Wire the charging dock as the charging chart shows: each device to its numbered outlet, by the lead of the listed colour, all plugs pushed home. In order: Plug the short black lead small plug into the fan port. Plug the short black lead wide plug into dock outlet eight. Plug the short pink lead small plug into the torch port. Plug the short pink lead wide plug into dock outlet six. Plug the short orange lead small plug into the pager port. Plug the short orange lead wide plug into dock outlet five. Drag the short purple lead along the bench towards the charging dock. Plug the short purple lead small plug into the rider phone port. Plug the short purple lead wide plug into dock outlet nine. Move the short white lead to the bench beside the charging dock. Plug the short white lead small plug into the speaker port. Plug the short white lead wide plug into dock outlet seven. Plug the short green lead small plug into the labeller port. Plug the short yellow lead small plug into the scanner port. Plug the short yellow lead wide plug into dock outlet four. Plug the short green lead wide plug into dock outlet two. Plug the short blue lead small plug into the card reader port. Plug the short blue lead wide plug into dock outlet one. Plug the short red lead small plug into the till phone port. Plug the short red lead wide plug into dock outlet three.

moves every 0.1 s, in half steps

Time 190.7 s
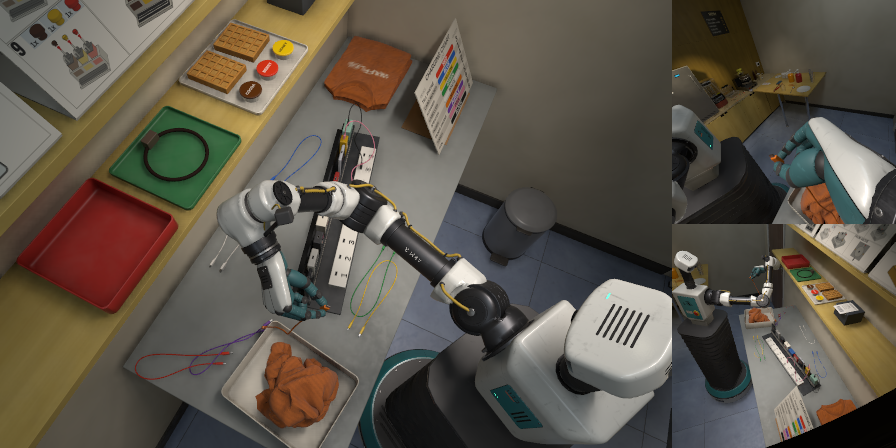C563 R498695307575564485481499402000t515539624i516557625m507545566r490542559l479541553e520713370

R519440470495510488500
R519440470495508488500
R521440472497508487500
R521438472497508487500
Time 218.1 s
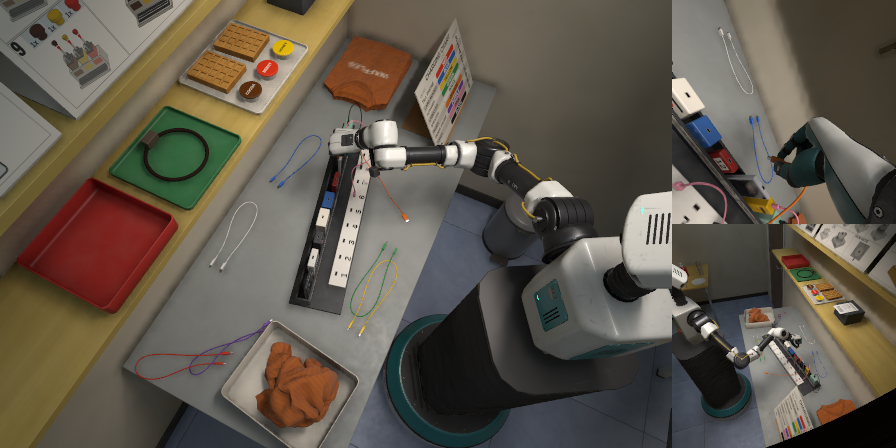C563 R508779455493592540400493498000t516539624i516558626m507544566r490542558l479541553e614749432

hold
hold
hold
hold
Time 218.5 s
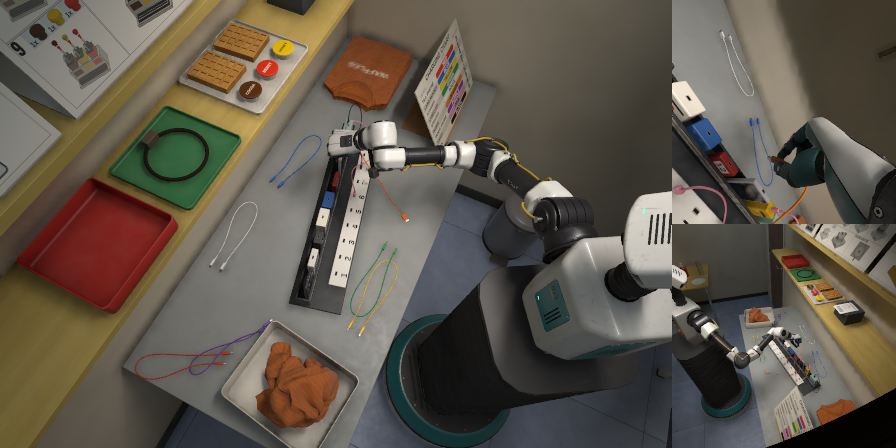C563 R508779454492592539400493498000t516539624i516558626m507544566r490542558l479541553e614749432

hold
R499526498508510499500
R499556498516518496500
R498578494521526493500t501505498i501494498m500500501r500500501
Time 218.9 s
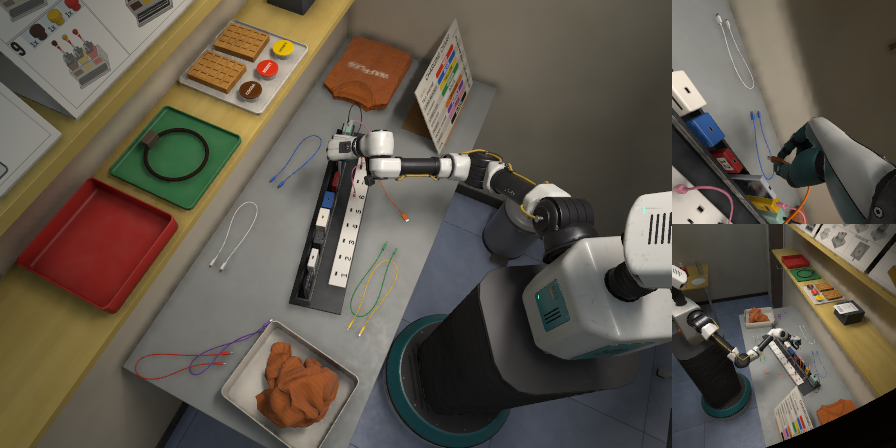C563 R508786455497589545400494505000t516539624i516558626m507544566r490542558l479541553e612757426

R496574495525526492500t501506498i501493498r499500500
R495568493524522490500t501507497i501492497m500500499r500501499l500500499
R498554494521516489500t501509497i501491497m500501498r500501498l500501499
R498530496514510492500t501510496i501490496r500501498l500501498
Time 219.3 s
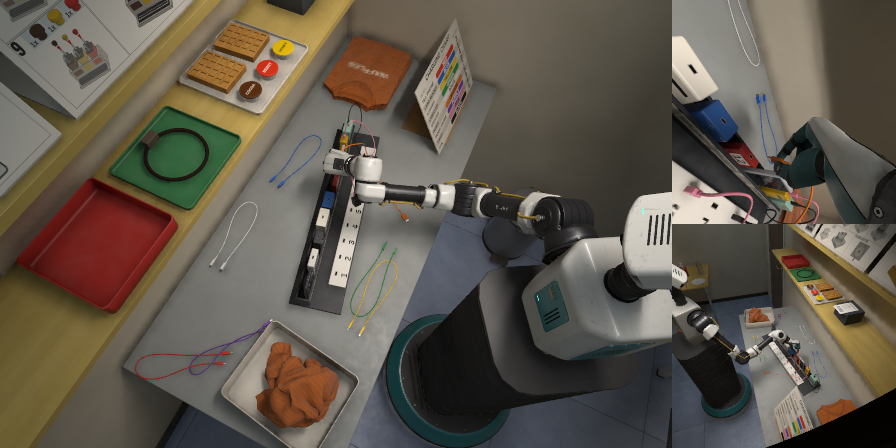C563 R507798455510581557402499518000t516539624i516557625m507545565r490543557l478541552e604771409

R501508497t501509497i501491497m500501498
Rt500505499i500495499
Rt501504499i501496499m500499500r500500501l500499501
Rm500499502r500499501
